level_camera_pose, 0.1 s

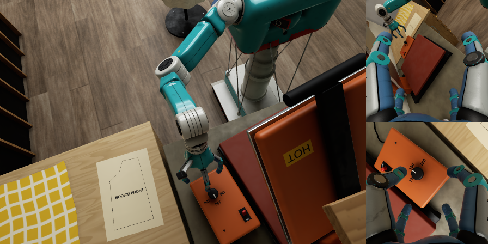R -24 787 154, 8 90 -43, -27 44 86, 84, tips 0 -49 123, 49 0 123, 0 48 124, -49 0 123. L 524 591 507, -82 52 -23, -20 12 97, 126, tips 0 73 123, 73 0 123, 0 -73 123, -73 0 123. Camera 1838, -10 92 39, 99 11 0
R494697289508590457473544586084t500500500i500500500m500500500r500500500 L631648377418552477480512597126t500500500i500500500m500500500r500500500

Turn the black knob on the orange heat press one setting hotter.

R489693296521586453474551582084
